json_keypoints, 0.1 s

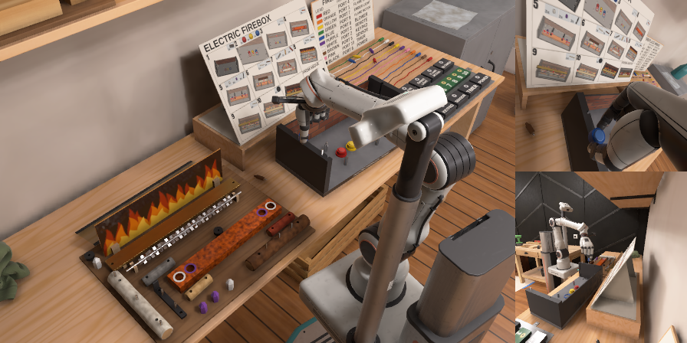R 510 -63 214, -1 1 -100, 80 -60 -2, 13, tips 22 43 176, 21 92 177, 10 63 90, -14 60 80, -31 59 72. Base. Camera -446 730 1199, 61 -40 -68, -54 -84 0
{"arm": {"points": [511.0, -64.5, 334.2, 496.8, -53.0, 214.5, 523.2, -72.6, 214.0], "thumb": [21.6, 43.2, 176.3], "index": [21.4, 91.5, 177.3], "middle": [9.7, 63.3, 89.5], "ring": [-14.0, 59.9, 79.5], "little": [-30.9, 59.3, 72.1]}, "base": [0.0, 0.0, 0.000]}

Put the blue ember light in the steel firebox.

{"arm": {"points": [515.6, -117.1, 336.9, 507.2, -112.1, 216.8, 524.1, -122.8, 216.9], "thumb": [22.5, 53.2, 173.9], "index": [22.7, 82.5, 175.0], "middle": [9.7, 63.4, 89.6], "ring": [-14.2, 60.3, 79.4], "little": [-30.3, 59.2, 71.9]}}
